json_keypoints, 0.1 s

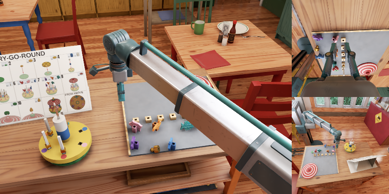R 491 -706 1032, 0 0 -100, -1 -100 0, 21. Base. Camera 526 73 1649, -13 -77 -63, -98 18 -1
{"arm": {"points": [490.5, -706.5, 1151.7, 491.4, -686.0, 1031.7, 490.8, -726.9, 1031.7]}, "base": [0.0, 0.0, 0.000]}

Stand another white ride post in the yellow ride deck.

{"arm": {"points": [419.4, -709.4, 1143.7, 419.7, -688.9, 1023.7, 419.1, -729.8, 1023.7]}, "base": [-0.2, 0.0, 0.000]}
